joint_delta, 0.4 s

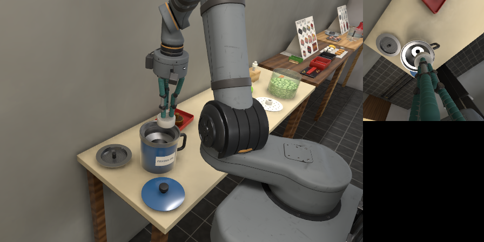R joints -25 54 24 108 -16 55 -42, 507 -102 1007, 0 -1 -100, 0 -100 1, 16. Torso joints 809. Base. Camera 29 469 1462, 49 -68 -54, -76 -64 11

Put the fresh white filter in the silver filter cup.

R484494511502509484524484 B500500500
